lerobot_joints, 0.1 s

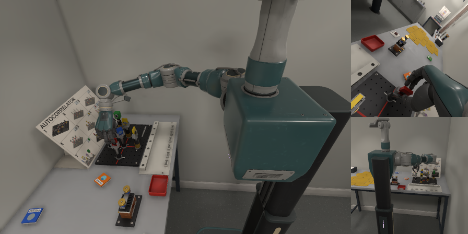R joints 79 46 -88 63 123 -76 -87, 592 -224 138, 1 0 -100, -11 99 0, 20, tips 15 30 124, 24 65 125, 6 64 125, -9 40 66, -21 39 60. Torso joints 798. Base. Camera 207 386 698, 10 -81 -57, -99 -9 -5
{"j1.pos": 78.6, "j2.pos": 46.2, "j3.pos": -87.6, "j4.pos": 62.9, "j5.pos": 123.1, "j6.pos": -76.2, "j7.pos": -87.1, "grip.pos": 21, "thumb_x.pos": 15.4, "thumb_y.pos": 29.6, "thumb_z.pos": 124.3, "index_x.pos": 23.9, "index_y.pos": 64.6, "index_z.pos": 125.2, "middle_x.pos": 6.1, "middle_y.pos": 64.2, "middle_z.pos": 124.9, "ring_x.pos": -9.5, "ring_y.pos": 40.3, "ring_z.pos": 65.8, "little_x.pos": -21.3, "little_y.pos": 38.7, "little_z.pos": 59.8, "t1.pos": 798.1, "forward.pos": 0.0, "left.pos": 0.0, "turn_left.pos": 0.0}

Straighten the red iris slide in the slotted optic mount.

{"j1.pos": 78.6, "j2.pos": 46.1, "j3.pos": -87.6, "j4.pos": 62.8, "j5.pos": 123.1, "j6.pos": -76.2, "j7.pos": -87.1, "grip.pos": 12, "thumb_x.pos": 15.3, "thumb_y.pos": 33.6, "thumb_z.pos": 124.3, "index_x.pos": 23.9, "index_y.pos": 60.1, "index_z.pos": 125.2, "middle_x.pos": 6.1, "middle_y.pos": 60.4, "middle_z.pos": 124.9, "ring_x.pos": -9.5, "ring_y.pos": 40.4, "ring_z.pos": 65.2, "little_x.pos": -21.1, "little_y.pos": 38.6, "little_z.pos": 59.7, "t1.pos": 798.1, "forward.pos": -0.1, "left.pos": 0.1, "turn_left.pos": 0.0}
